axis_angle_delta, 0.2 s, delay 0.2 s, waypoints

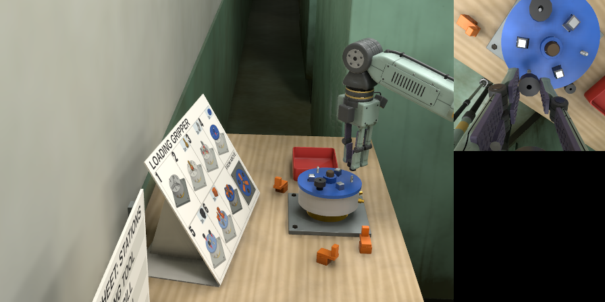R 545 263 1020, 0 1 -100, 83 -55 0, 26. Base. Camera 291 1678 1656, 34 -85 -40, -93 -38 0

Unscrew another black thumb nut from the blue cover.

position: 0.0 0.4 0.3; rotation: -0.27 0.35 -0.90 0.2; gripper: 1.6
base: 0.0 0.0 0.0
